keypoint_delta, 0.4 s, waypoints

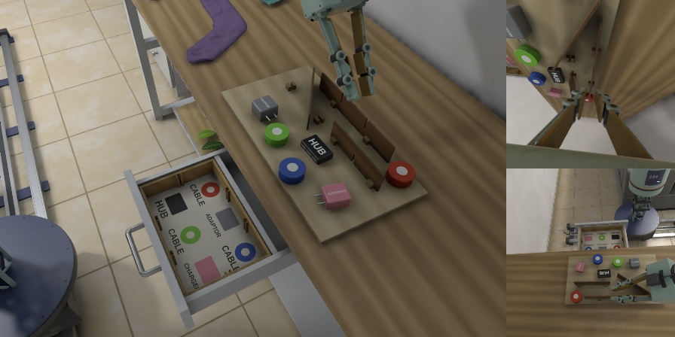R 225 532 649, 30 72 -63, 90 0 43, 25. Base. Camera 755, 0 78 63, 100 0 0

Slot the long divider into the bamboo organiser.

R497545500512500506490500496 B500500500
